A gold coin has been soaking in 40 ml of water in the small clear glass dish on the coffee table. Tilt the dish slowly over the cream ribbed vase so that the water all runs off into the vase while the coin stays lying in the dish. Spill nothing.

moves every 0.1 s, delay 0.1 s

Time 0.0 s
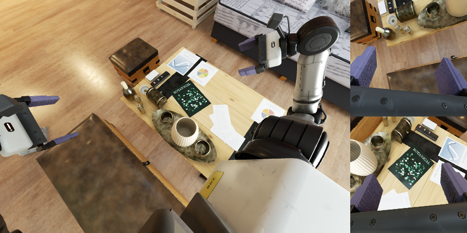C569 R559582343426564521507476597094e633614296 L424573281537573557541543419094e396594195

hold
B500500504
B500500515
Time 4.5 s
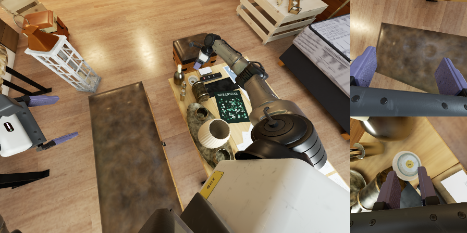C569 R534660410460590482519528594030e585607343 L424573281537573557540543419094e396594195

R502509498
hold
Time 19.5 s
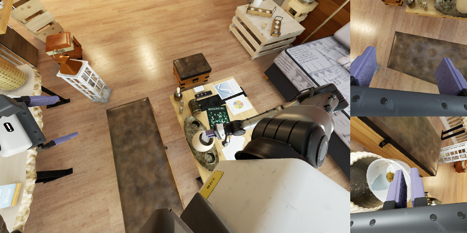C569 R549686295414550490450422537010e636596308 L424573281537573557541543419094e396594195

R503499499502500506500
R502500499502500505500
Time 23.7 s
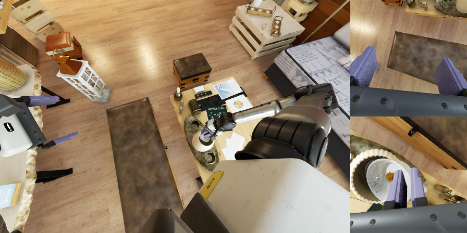C569 R543686296445581479422460548010e633599312 L424573281537573557541542419094e396594195

R497502501494500483500
R497502500493500483500
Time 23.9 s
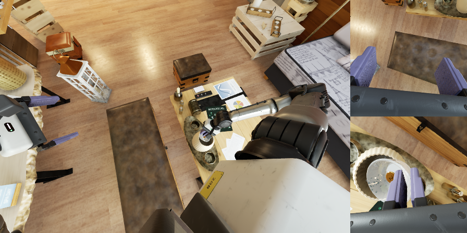C569 R542687297459588475417475550010e629603314 L424574281537573557540543419094e396594195

R498503500493500483500
R498503501494500483500
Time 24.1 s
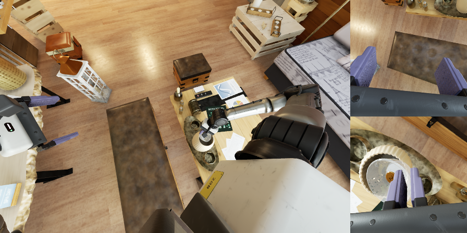C569 R542687297467590471415485550010e628605315 L424574281537573557540542419094e396594195

R499502501494500483500
R500502502494500484500
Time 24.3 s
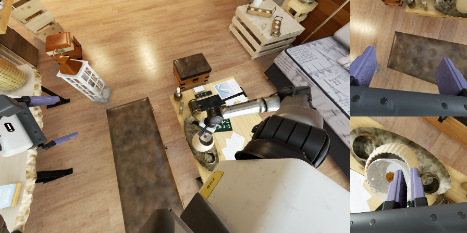C569 R542688297479592467414499551010e624609316 L424574281537573557540542419094e396594195

R500502506494501485500
R499500515495504487500
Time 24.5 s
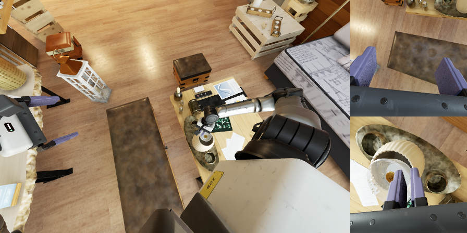C569 R542689298493592462415514551010e619615317 L424574281537573557541542419094e396594195

R498498524496508490500
R498496536497512495500
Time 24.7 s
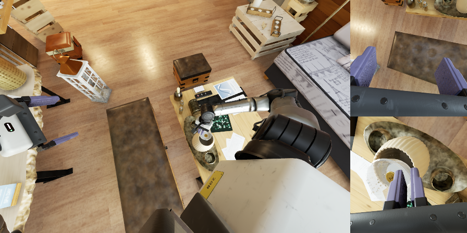C569 R541689300499591459418522552010e618615318 L424574281537573557540542419094e396594195

R497495546499515498500
R497494552500517499500
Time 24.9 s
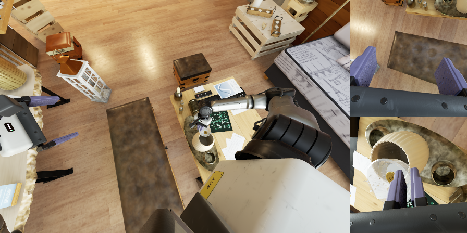C569 R541688307499590457424527558010e616615320 L424574281537573557540543419094e396594195

R496494553500517500500
R496494553501517500500
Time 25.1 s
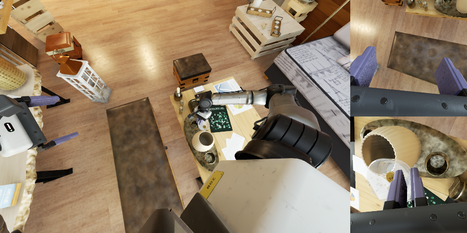C569 R540687319495590457432528568010e616613322 L424574281537573557541543419094e396594195

R496494554501517500500
R496494554500517500500
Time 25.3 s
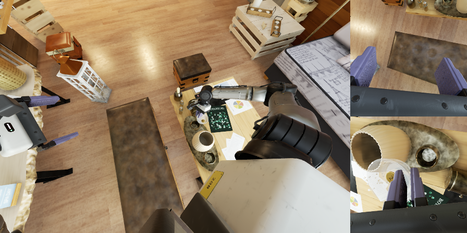C569 R539686330489590458441528576010e615612323 L424574281537573557541543419094e396594195

R496494553500517500500
R496493553501518500500
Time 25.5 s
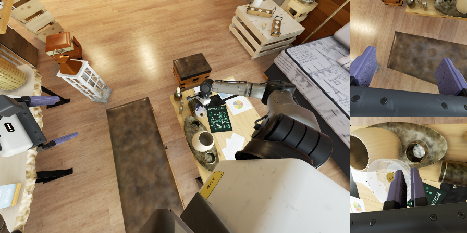C569 R538684342484590460451528583010e613612325 L424574281537573557541543419094e396594195

R496494554501518500500
R497494554500517500500
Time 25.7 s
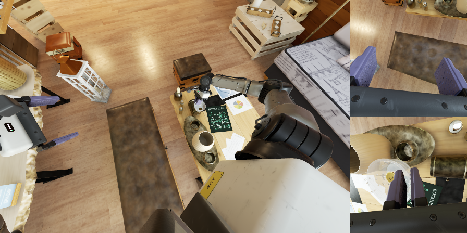C569 R537682356477590464466528590010e608613328 L424574281537573557541543419094e396594195

R497494554500517499500
R496494554501518499500
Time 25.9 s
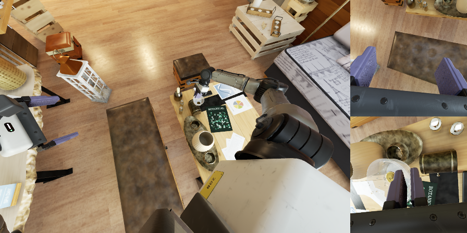C569 R537682365474590466475528593010e606614329 L424574281537573557541542419094e396594195

R496494554501518500500
R496494554501517500500
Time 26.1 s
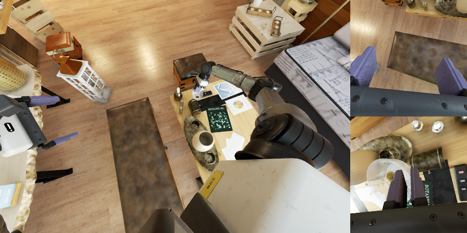C569 R536680380469590471491528596010e597616333 L424574281537573557541543419094e396594195

R496494553500517499500
R496494548500515499500
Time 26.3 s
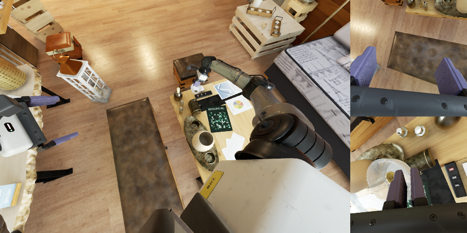C569 R535679389466590474500528596010e594616334 L424574281537573557541542419094e396594195

R497495542501513500500
R499497530501510500500
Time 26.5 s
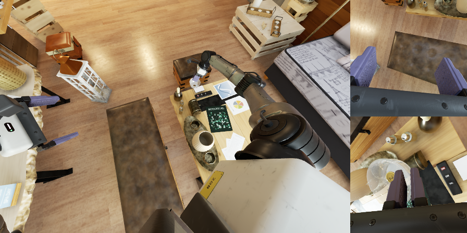C569 R534677399463590477511528595010e585616338 L424574281537573557541543419094e396594195

R499499518501506499500
R500500508
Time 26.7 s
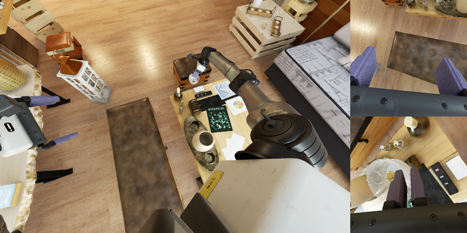C569 R534677406461590481519528594010e579614341 L424574281537573557540543419094e396594195

hold
hold
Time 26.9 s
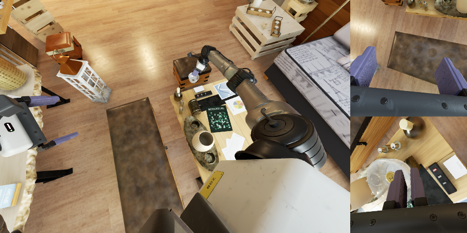C569 R534677408461590482521527594010e577613342 L424574281537573557540543419094e396594195

hold
hold
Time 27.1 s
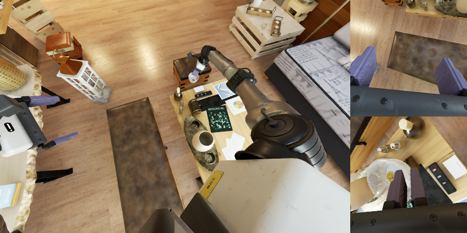C569 R534677408461591482521527594010e577614342 L424574281537573557540542419094e396594195

R500502500 L500502500
R500506500e500506501 L500507500e500507500
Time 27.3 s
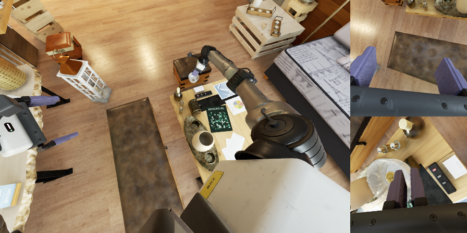C569 R534677408461591482521527594010e577614342 L424574281537573557541542419094e396594195

R499511500e501512501 L500512500e500512501
R500515500e501516501 L500515500e500516501
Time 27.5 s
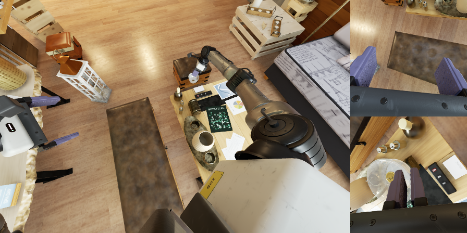C569 R534677408461591482521527594010e577614342 L424574281537573557540542419094e396595195

R500518501e499518500 L500518500e500518500
R500522501e498521500 L500523500e500522499
